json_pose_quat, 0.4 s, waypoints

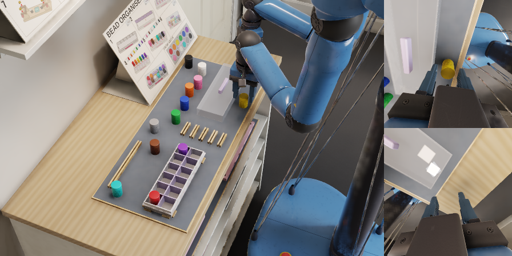R 404 -216 81, 0 0 -100, 70 -71 0, 46. L 352 -24 55, 0 0 -100, -100 -1 0, 46. Base. Camera -40 1305 1344, 28 -63 -72, -92 -40 -1
{"right": {"position": [0.404, -0.216, 0.081], "rotation": [0.000, 0.925, 0.381, -0.002], "gripper": 0.046}, "left": {"position": [0.352, -0.024, 0.055], "rotation": [0.000, 0.709, -0.705, -0.002], "gripper": 0.046}, "base": [0.000, 0.000, 0.000]}

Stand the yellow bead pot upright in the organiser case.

{"left": {"position": [0.352, -0.024, 0.052], "rotation": [0.000, 0.709, -0.705, 0.000], "gripper": 0.006}}
